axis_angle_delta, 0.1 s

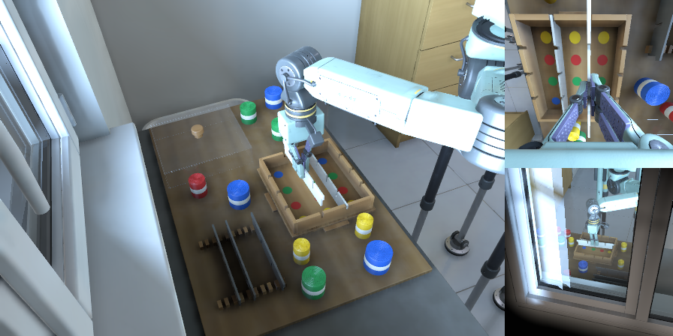R 636 -68 103, 0 7 -100, 100 -5 0, 3. Base. Camera 950 540 781, -22 -68 -70, -93 37 -7

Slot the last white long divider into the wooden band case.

position: 0.0 0.0 -0.5; rotation: 0.15 -0.98 0.15 0.2; gripper: 0.0
base: 0.0 0.0 0.0
